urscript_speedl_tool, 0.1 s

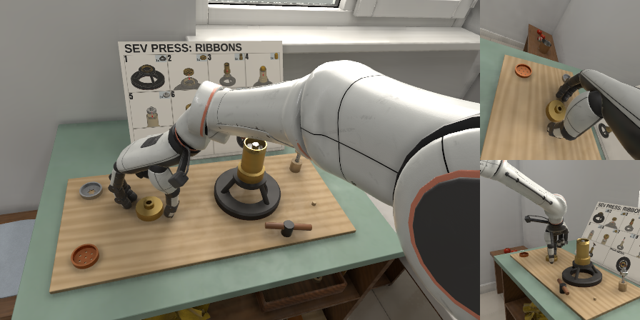R -146 528 440, 0 100 0, -96 0 28, 72, tips 21 20 177, 33 113 178, 9 114 178, -14 57 94, -30 56 85. Camera 559, 7 65 75, 99 -10 0

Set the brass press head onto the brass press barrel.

speedl(in_tool([0.000, 0.000, 0.000, 0.00, 0.00, 0.00]), a=5)
rq_move(135)
set_thumb([0.001, 0.012, 0.000])
set_index([0.000, -0.025, 0.000])
set_middle([0.000, 0.000, 0.000])
set_ring([0.000, 0.000, 0.000])
set_little([0.000, 0.000, 0.000])
